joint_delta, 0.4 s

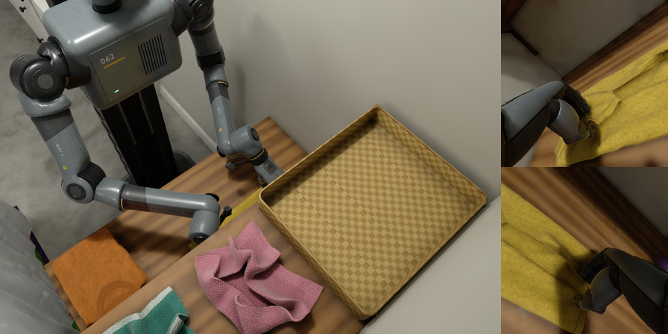R joints 27 16 -40 81 23 -83 42, 540 -83 819, -45 0 -89, 89 0 -45, 36, tips 17 20 124, 26 73 125, 6 73 125, -15 73 121. L joints -11 16 -29 103 -27 -51 53, 499 187 818, 18 3 -98, -97 -19 -18, 26, tips 17 -26 124, 25 -68 124, 6 -68 124, -14 -68 121. Torso joints 750. Base. Camera 875 -259 2010, -37 33 -87, 64 77 2

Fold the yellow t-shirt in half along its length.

Rt500500500i499499500m500499500r501499500 L530488507525598374444511t500507500i501493500m500492500r499493500
